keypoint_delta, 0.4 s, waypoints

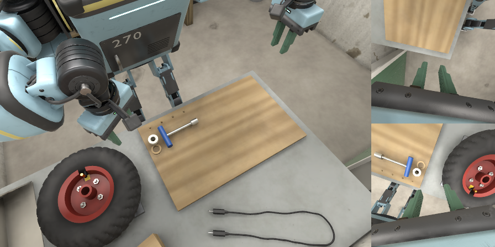R -166 447 233, 1 100 0, -44 1 -90, 47. L 245 408 471, 1 100 -1, -48 1 88, 26. Base. Camera 620, -3 87 49, 100 3 0

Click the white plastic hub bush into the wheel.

R543586540467500507535499494 L500500500500499500500499500
